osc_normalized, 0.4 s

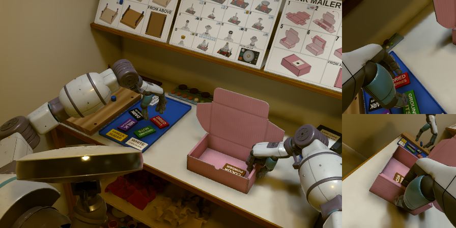R 819 -177 867, 0 15 -99, -2 99 15, 0, tips 21 51 153, 24 76 154, 9 56 78. L 862 312 927, -1 0 -100, -97 24 1, 54, tips 21 -20 153, 30 -95 155, 6 -95 155. Base. Camera -223 -468 1852, 69 44 -57, 54 -84 0

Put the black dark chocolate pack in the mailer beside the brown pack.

[0.000, 0.000, 0.000, 0.000, 0.000, 0.000, 0.99, 0.000, 0.000, 0.000, 0.000, 0.000, 0.000, 0.000, 0.000, 0.000, 0.242, 0.526, -0.099, 0.001, -0.003, -0.111, 0.08, 0.000, 0.000, 0.000, 0.000, 0.000, 0.000, 0.000, 0.000, 0.000, 0.000, 0.000, 0.000]
